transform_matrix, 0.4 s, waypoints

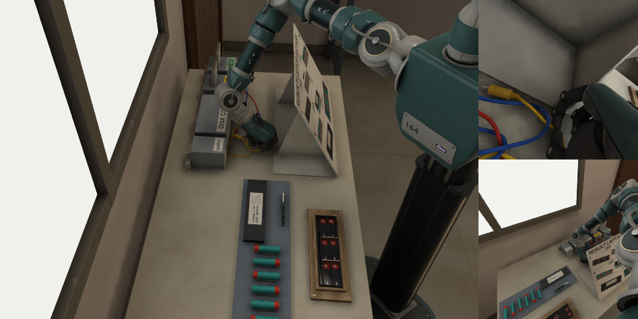R 181 -440 5, 0 0 -100, -68 73 1, 0, tips 19 39 107, 24 51 108, 6 45 63, -10 43 56, -22 42 51. Base. Camera 826 384 1012, -39 -58 -71, -83 56 1
matrix: -0.734 -0.679 -0.003 0.181 -0.679 0.734 0.004 -0.440 0.000 0.005 -1.000 0.005; gripper: 0.000; thumb: 0.019 0.039 0.107; index: 0.024 0.051 0.108; middle: 0.006 0.045 0.063; ring: -0.010 0.043 0.056; little: -0.022 0.042 0.051
base: 0.000 0.000 0.000

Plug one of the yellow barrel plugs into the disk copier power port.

matrix: -0.727 -0.687 -0.007 0.188 -0.687 0.727 0.002 -0.435 0.003 0.006 -1.000 0.004; thumb: 0.018 0.047 0.103; index: 0.021 0.044 0.104; middle: 0.006 0.044 0.063; ring: -0.011 0.043 0.055; little: -0.021 0.042 0.051
